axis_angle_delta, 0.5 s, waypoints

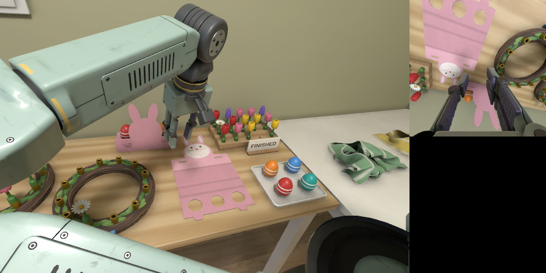R 609 -165 158, 25 -7 -97, 28 96 0, 36. Camera 311 132 455, 49 -66 -58, -77 -64 8

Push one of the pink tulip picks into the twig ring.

position: -2.3 -19.8 -0.7; rotation: -0.02 -0.02 -1.00 16.4
